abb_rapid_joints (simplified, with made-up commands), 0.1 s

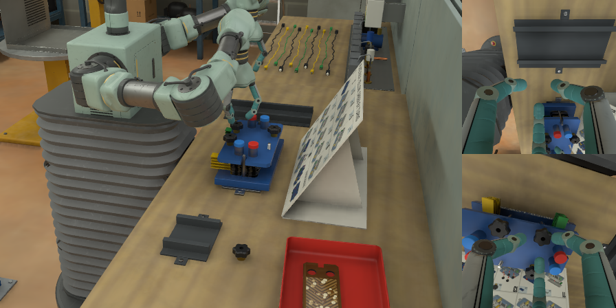R joints 97 29 -69 117 -127 137 145, 403 -105 132, 2 2 -100, 28 96 3, 44, tips 0 -30 146, 27 15 146, -25 16 146. L joints 107 39 -72 120 -114 136 67, 370 165 175, 0 -1 -100, 86 51 -1, 43, tips 0 29 147, 26 -15 146, -25 -15 146. Torso joints 247. Base. Camera 687 -1395 692, -20 87 -46, 97 23 1
T_ROB_R: MoveAbsJ [96.7,29.5,-68.7,116.6,-126.6,137.4,144.6], v10, fine, tool0;
T_ROB_R: g_MoveTo 44.4;
T_ROB_R: Set_thumb [0.0,-30.3,146.1];
T_ROB_R: Set_index [26.9,14.9,146.3];
T_ROB_R: Set_middle [-25.1,15.7,146.0];
T_ROB_L: MoveAbsJ [107.0,39.3,-72.1,120.3,-114.1,135.7,66.7], v10, fine, tool0;
T_ROB_L: g_MoveTo 43.2;
T_ROB_L: Set_thumb [0.0,29.4,146.5];
T_ROB_L: Set_index [26.0,-15.1,146.4];
T_ROB_L: Set_middle [-25.4,-14.9,146.4];
Set_torso [247.0];
Set_base [0.0,0.0,0.0];

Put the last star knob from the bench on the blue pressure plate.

T_ROB_R: MoveAbsJ [102.5,37.6,-73.6,113.8,-122.2,135.8,122.2], v400, fine, tool0;
T_ROB_R: g_MoveTo 44.5;
T_ROB_R: Set_thumb [0.0,-30.7,146.1];
T_ROB_R: Set_index [26.4,14.9,146.6];
T_ROB_R: Set_middle [-25.5,15.6,146.1];
T_ROB_L: MoveAbsJ [107.0,39.2,-72.1,120.3,-114.1,135.7,66.7], v10, fine, tool0;
T_ROB_L: g_MoveTo 43.6;
T_ROB_L: Set_thumb [0.0,30.1,146.5];
T_ROB_L: Set_index [25.9,-15.4,146.3];
T_ROB_L: Set_middle [-25.7,-15.2,146.3];
Set_base [0.0,0.1,0.0];
